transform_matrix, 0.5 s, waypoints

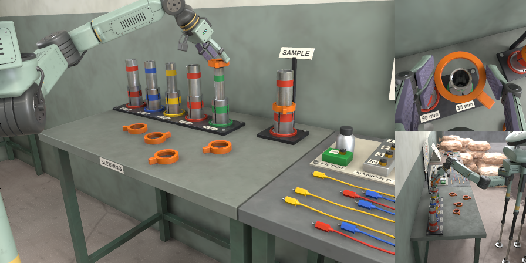R 904 -19 234, 63 -18 -76, -27 -96 0, 69. Base. Camera -59 -757 412, 71 62 -34, 65 -76 -5
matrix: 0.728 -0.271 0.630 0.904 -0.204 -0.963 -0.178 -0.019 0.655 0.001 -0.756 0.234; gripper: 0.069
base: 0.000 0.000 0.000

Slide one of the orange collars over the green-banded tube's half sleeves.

matrix: 0.727 -0.271 0.631 0.903 -0.210 -0.963 -0.171 -0.020 0.654 -0.008 -0.756 0.158; gripper: 0.054
